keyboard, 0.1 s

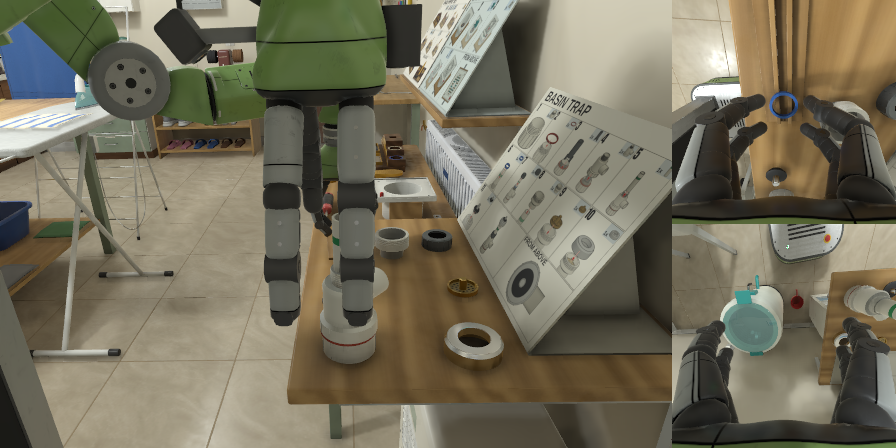R -8 129 278, 0 100 0, 5 0 100, 126, tips 18 -74 147, 18 74 147, -18 74 147, -18 -74 147. L 3 341 783, 0 100 0, 100 0 1, 41, tips 19 29 147, 18 -29 147, -18 -28 146, -18 29 146. Base. Camera 394, -1 40 92, 100 3 0

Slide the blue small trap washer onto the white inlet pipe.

L> r1
